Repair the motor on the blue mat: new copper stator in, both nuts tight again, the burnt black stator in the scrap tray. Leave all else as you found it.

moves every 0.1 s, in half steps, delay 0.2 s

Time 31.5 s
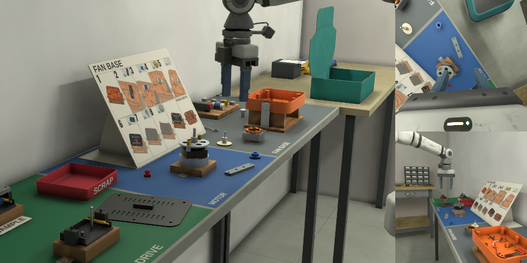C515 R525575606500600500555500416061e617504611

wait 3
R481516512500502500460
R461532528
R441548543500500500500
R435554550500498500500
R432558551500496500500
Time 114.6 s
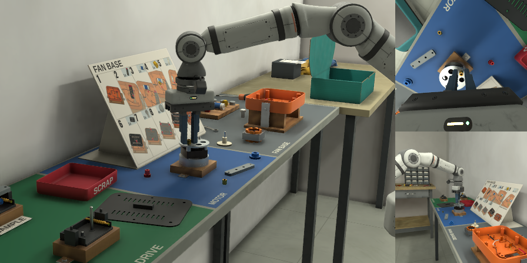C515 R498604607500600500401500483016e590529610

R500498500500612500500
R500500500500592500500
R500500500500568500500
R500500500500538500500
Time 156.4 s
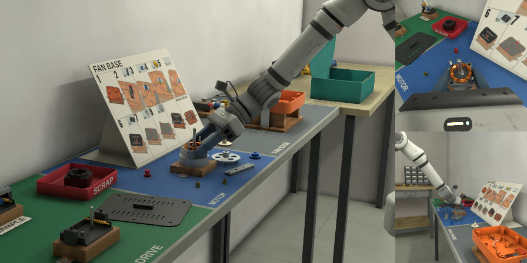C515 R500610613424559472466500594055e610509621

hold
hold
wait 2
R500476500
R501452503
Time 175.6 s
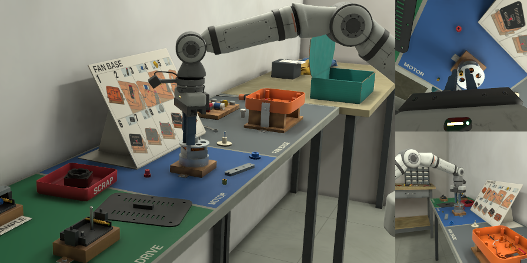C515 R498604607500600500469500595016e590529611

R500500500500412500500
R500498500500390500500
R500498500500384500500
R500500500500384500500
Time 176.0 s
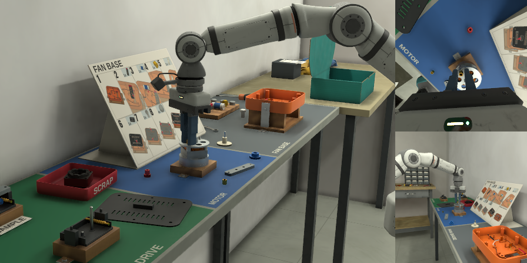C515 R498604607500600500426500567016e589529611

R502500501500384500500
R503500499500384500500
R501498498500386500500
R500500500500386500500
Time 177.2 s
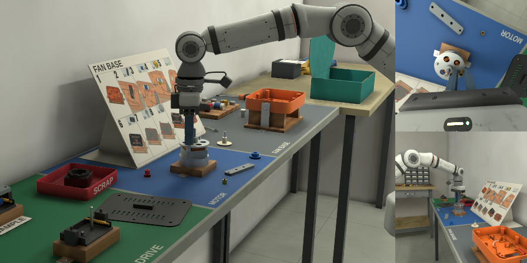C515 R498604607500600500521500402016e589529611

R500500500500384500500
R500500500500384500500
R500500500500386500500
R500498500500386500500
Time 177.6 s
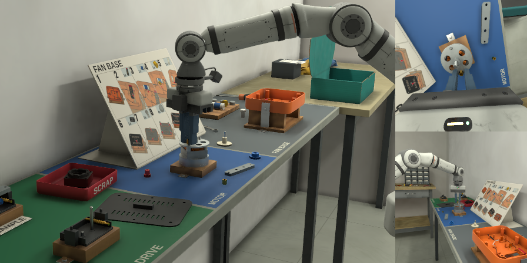C515 R498604608500600500587500450016e589529610

R500498500500384500500
R500500500500384500500
R501500498500388500500
R500500500500408500500
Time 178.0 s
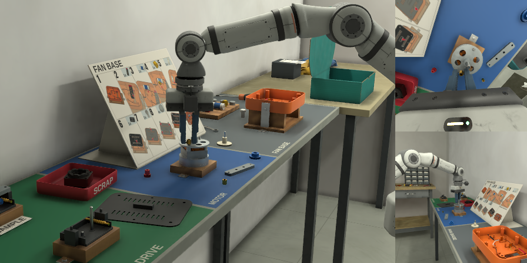C515 R498604607500600500595500531016e589529610

R500498500500432500500
R502498501500462500500
hold
R500500500
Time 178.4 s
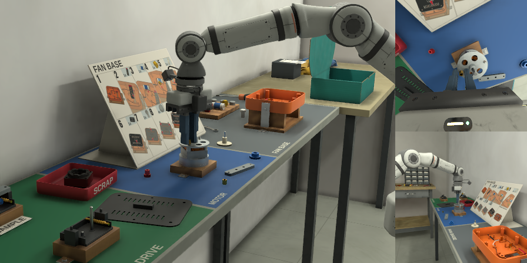C515 R498604607500600501567500574016e590529610

R498500499500500500484
R500500500
hold
hold
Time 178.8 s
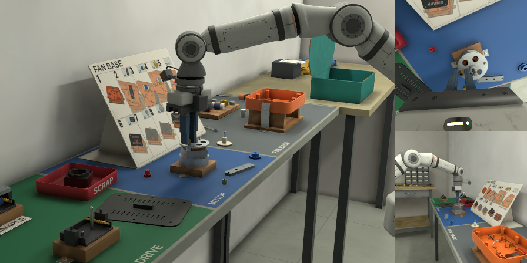C515 R498604607500600501567500575016e590529610

hold
hold
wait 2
R500500500500548500500
R500500500500594500500
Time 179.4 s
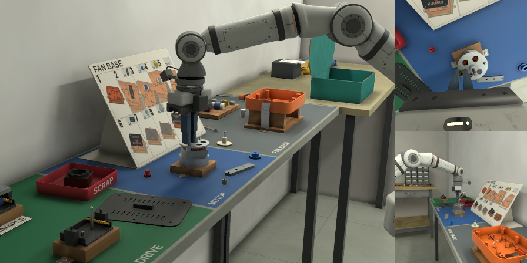C515 R498604607500600501567500575009e590529610

R500500500500614500500
R500500500500614500500
R500500500500616500500
R500500500500616500500
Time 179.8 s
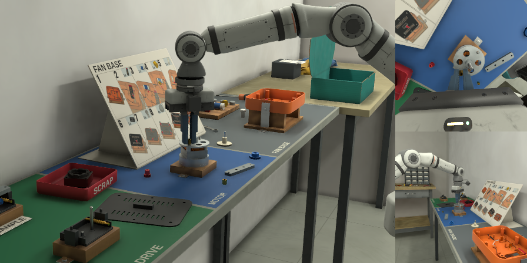C515 R498604607500600500600500510009e589529610

R500500500500614500500
R500500500502614501500
R500500500502616501500
R500500500500616500500
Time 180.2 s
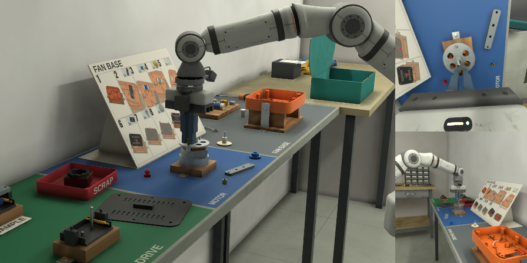C515 R498604607500600500574500433009e589529610

R500500500500616500500
R500500500500616500500
R500500500500616500500
R500500500500614500500
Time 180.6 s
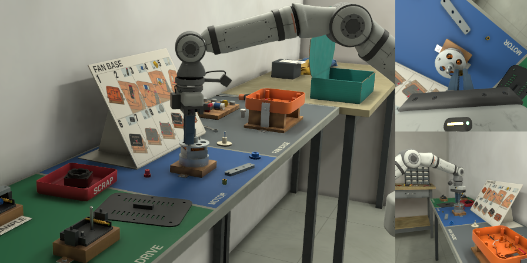C515 R498604607500600500499500400009e589529611

R500500500500614500500
R500500500500616500500
R500500500500616500500
R500500500501616498500
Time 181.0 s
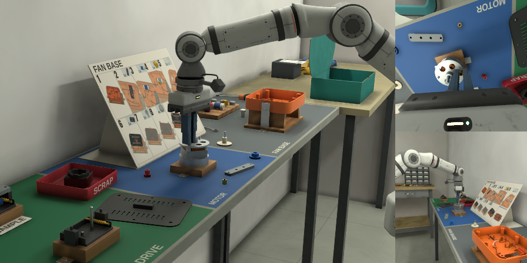C515 R498604607500600500425500433009e589529611

R500500500501616498500
R500500500500616500500
R500500500500614500500
R500500500500614500500
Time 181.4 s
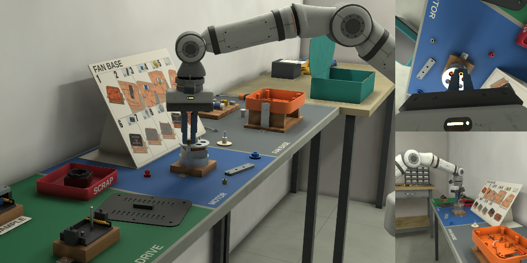C515 R498604607500600499401500511009e590529611

R500500500500616500500
R500500500501612498500
R500500500501592498500
R500500500500568500510
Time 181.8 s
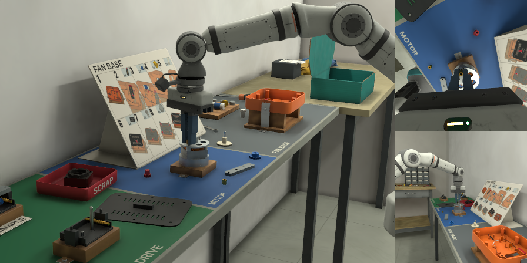C515 R498604607500600500441500581009e590529611

R500500500500538500507
hold
hold
R500498500500492500500
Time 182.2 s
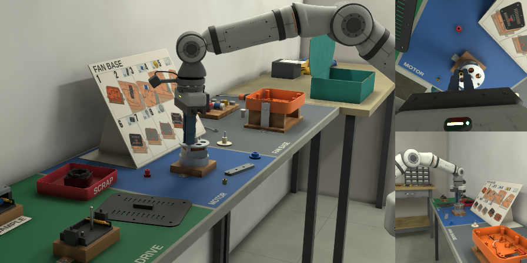C515 R498604607499600500469500595018e590529611

R500498500500454500500
R500500500500412500500
R502500501500388500500
R502500501500384500500
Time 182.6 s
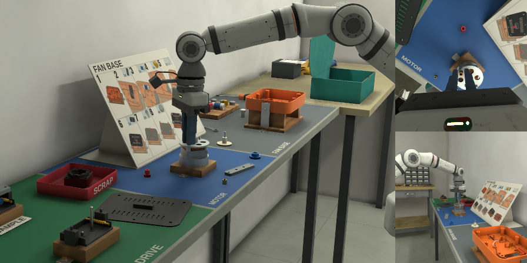C515 R498604607500600500441500581016e590529611

R500500500500384500500
R500500500500384500500
R501500498500384500500
R501498498500386500500
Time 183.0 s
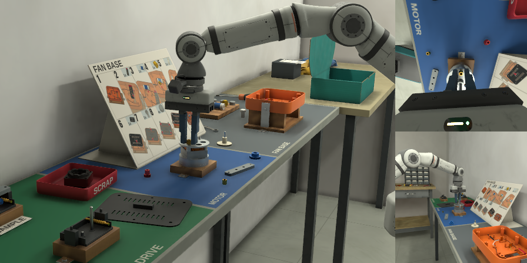C515 R498604608500600500400500510016e590529611

R500498500500386500500
R500500500500384500500
R500500500500384500500
R500500500500384500500
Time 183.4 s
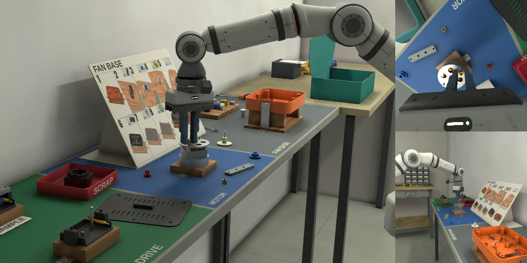C515 R498604607500600500426500433016e590529611

R500500500500386500500
R502500501500386500500
R500500500500384500500
R500498500500384500500
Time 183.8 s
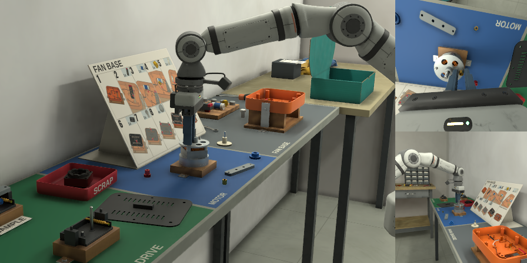C515 R498604607500600500500500400016e590529610

R500500500500384500500
R500500500500384500500
R500500500500386500500
R500500500500386500500
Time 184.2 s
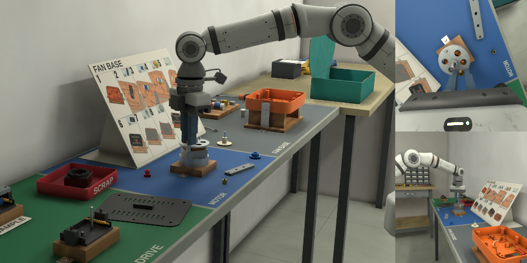C515 R498604607500600500575500434016e589529611

R502500501500384500500
R500498500500384500500
R500498500500384500500
R500500500500388500500
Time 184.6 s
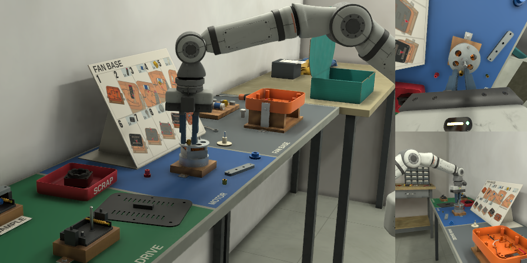C515 R498604608500600500599500511016e589529611

R501500498500408500500
R500500500500432500500
R500500500500462500500
hold
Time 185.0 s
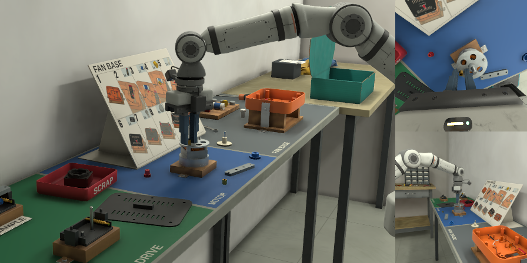C515 R498604607500600500571500570016e589529610

hold
R500498500500500500484
hold
hold
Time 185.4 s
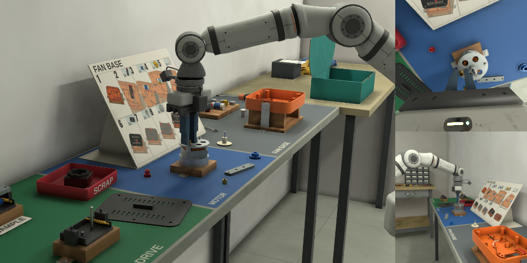C515 R498604607500600500567500575016e589529610

hold
hold
hold
R503500499500548500500
R503500499500594500500
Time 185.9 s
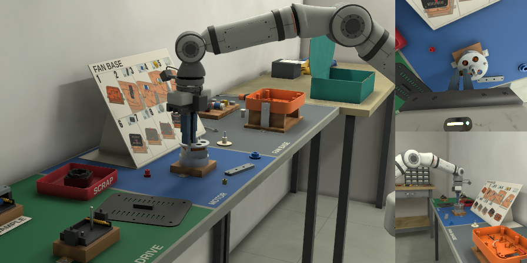C515 R498604608500600500567500575009e589529610

R501500498500614500500
R501500498500616500500
R501500498500616500500
R501500498500614500500
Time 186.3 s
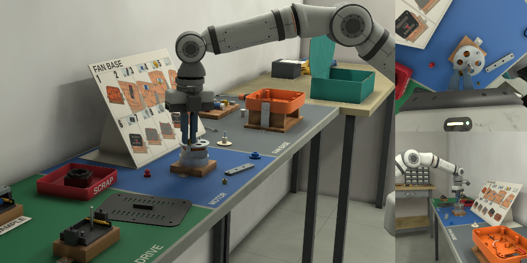C515 R498604608500600500600500510009e589529610

R500500500500614500500
R500500500500616500500
R500500500500616500500
R500500500501616498500
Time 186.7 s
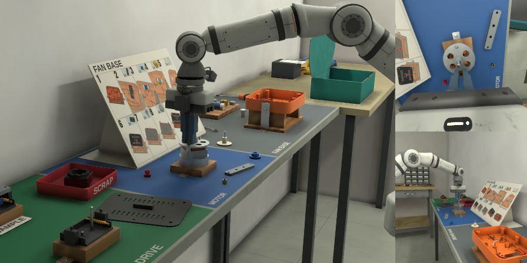C515 R498604608500600500574500433009e590529611

R500500500501616498500
R500500500500616500500
R500500500500614500500
R500500500501614498500
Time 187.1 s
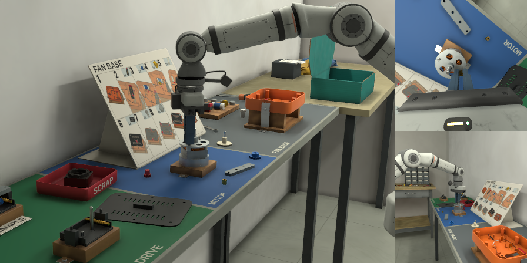C515 R498604607500600500499500400009e590529611

R500500500501616498500
R499500502500616500500
R499500502500616500500
R499500502501616498500
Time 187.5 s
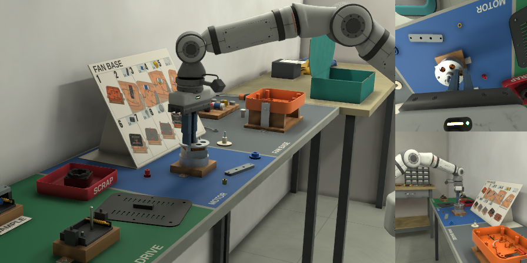C515 R498604607500600500426500433009e590529611

R499500502501616498500
R499500502500614500500
R501500503500614500500
R501500503501616498500
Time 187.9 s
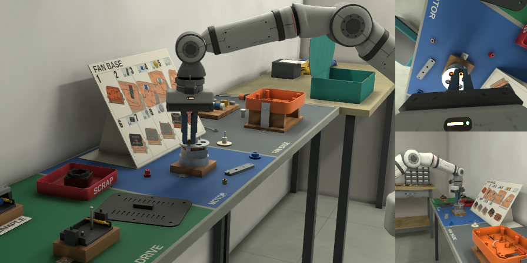C515 R498604607500600499401500511009e590529611

R502500501501616498500
R502500501500612500500
R502500501500594500500
R502500501501568498510
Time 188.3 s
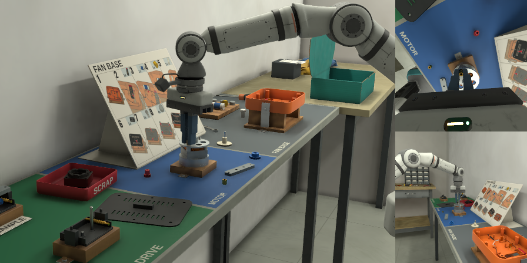C515 R498604607499600500448500585009e590529611

R502500501501538498507
hold
hold
R500500500500492500500
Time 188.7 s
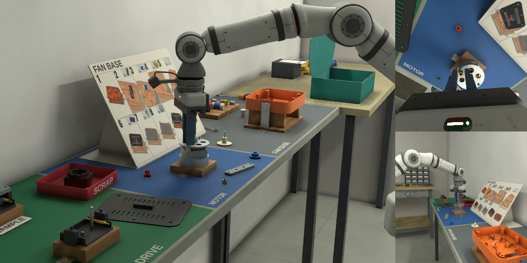C515 R498604608500600500470500595017e589529611

R500500500500452500500
R500500500500410500500
R500500500500390500500
R501500498500386500500
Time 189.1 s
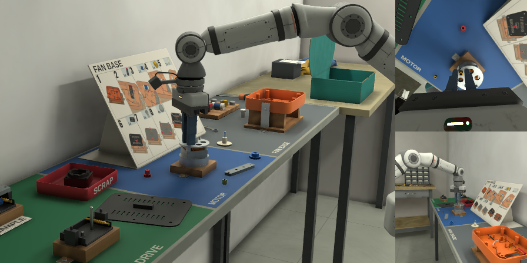C515 R498604608500600500441500580016e589529610

R501500498498384499500
R500498500498384499500
R499500502500384500500
R502500501500386500500
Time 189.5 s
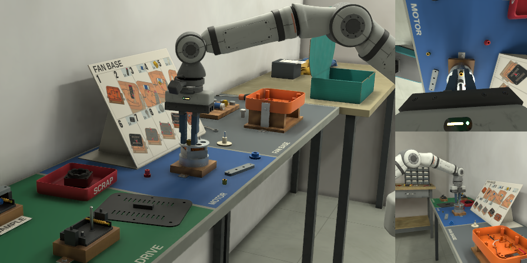C515 R498604607500600500401500510016e589529611

R501500498500386500500
R500498500498384499500
R500500500498384499500
R502500501500384500500
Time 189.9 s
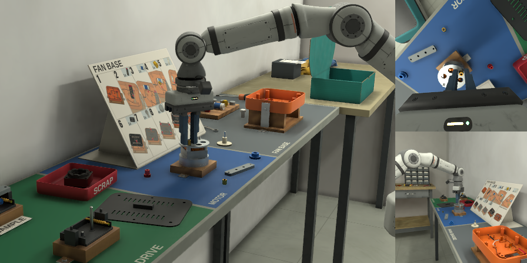C515 R498604607500600500426500433016e589529610

R502500501500384500500
R500498500500384500500
R500500500500386500500
R500500500500386500500
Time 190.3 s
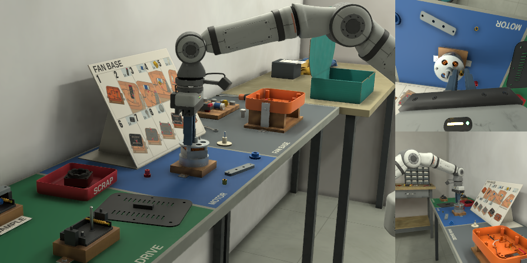C515 R498604608500600500500500400016e589529610

R500498500500384500500
R500500500500384500500
R500500500500384500500
R500500500500386500500
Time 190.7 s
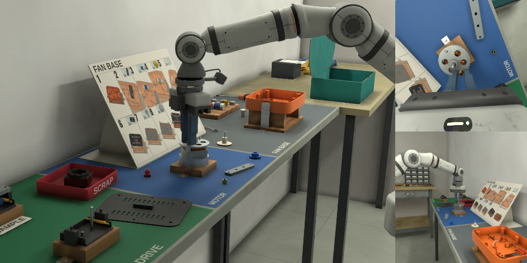C515 R498604608500600500574500433016e589529610

R500498500500386500500
R500500500500384500500
R500498500500384500500
R500500500498388499500
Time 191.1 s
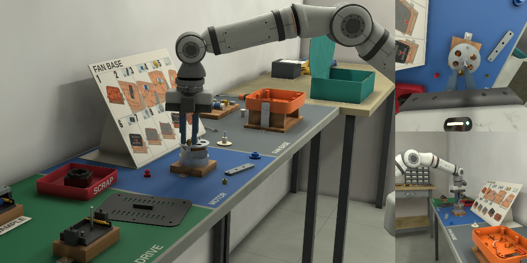C515 R498604608500600501599500510016e590529610

R500500500498408499500
R500500500500432500500
R501500498500462500500
hold
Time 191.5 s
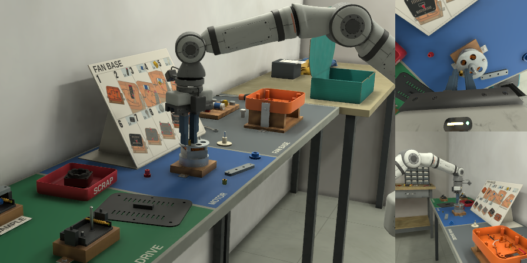C515 R498604608500600500571500570016e589529611

R500500500
R500498500500500500484
hold
hold
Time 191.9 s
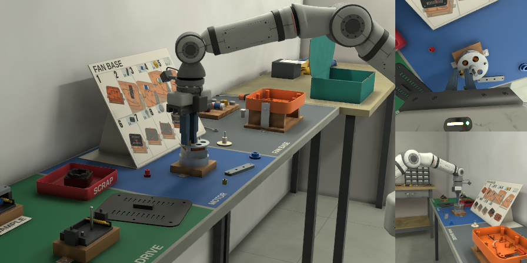C515 R498604607500600500567500574013e589529610

R500500500
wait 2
R500500500500548500500
R500500500500594500500
R500500500502614501500
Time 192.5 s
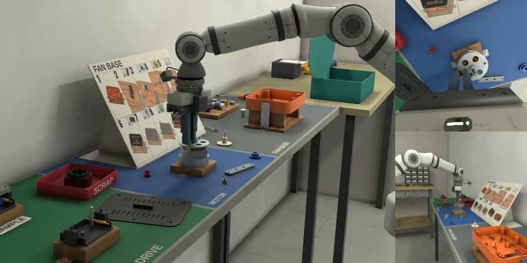C515 R498604607500600500575500566009e589529610

R500500500502614501500
R500500500500616500500
R500500500500616500500
R500500500502614501500
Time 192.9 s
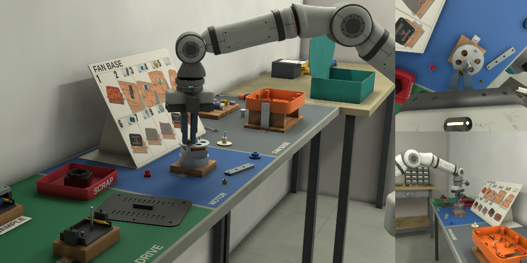C515 R498604607500600500600500499009e589529611

R500500500502614501500
R500500500500616500500
R500500500501616498500
R500500500501616498500
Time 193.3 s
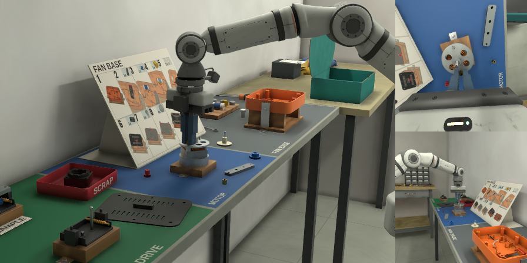C515 R498604607500600500567500425009e590529611

R500500500501616498500
R500500500501616498500
R500500500501614498500
R500500500501614498500
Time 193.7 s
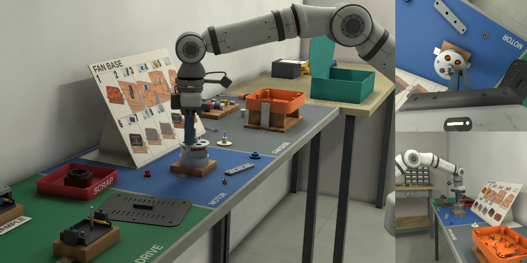C515 R498604607500600500489500401009e589529611

R500500500501616498500
R500500500501616498500
R500500500500616500500
R500500500500616500500
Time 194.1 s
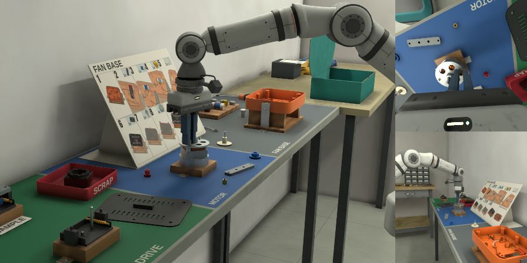C515 R498604607500600500419500442009e589529611

R500500500500616500500
R500500500500614500500
R500500500500614500500
R500500500500616500500
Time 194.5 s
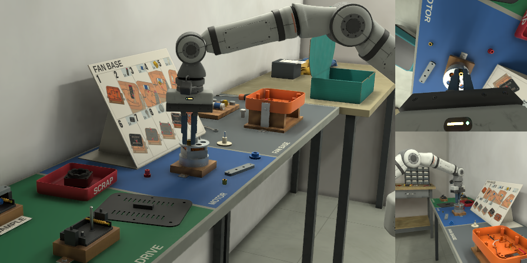C515 R498604607500600500402500522009e590529611

R500500500500612500500
R500500500500592500500
R500500500500568500510
R500500500500538500507
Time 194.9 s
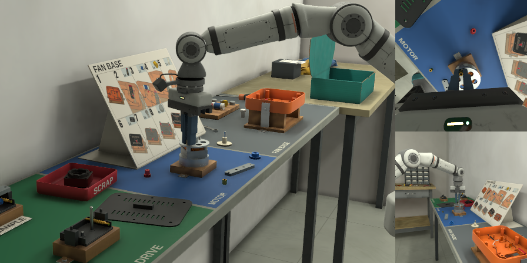C515 R498604607500600500448500585009e590529610

hold
R500500500500502500500
R500500500500492500500
R500500500500454500500
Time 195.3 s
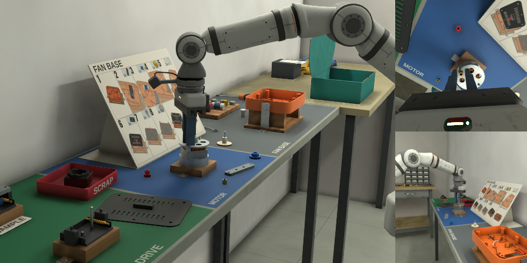C515 R498604607500600500470500595016e590529611

R500498500500412500500
R502498501500388500500
R502500501500384500500
R500500500500384500500
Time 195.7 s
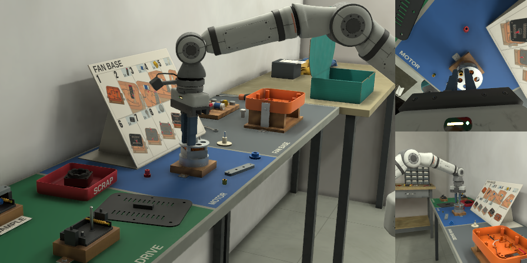C515 R498604607500600500433500574016e590529611

R500500500500386500500
R501500498500386500500
R500498500500384500500
R500498500500384500500
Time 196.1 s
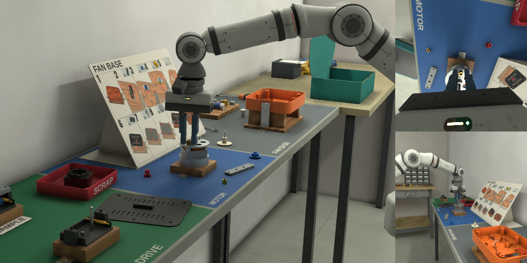C515 R498605608500600500400500500016e590529611

R500500500500384500500
R500500500500384500500
R500500500501384498500
R500500500501386498500
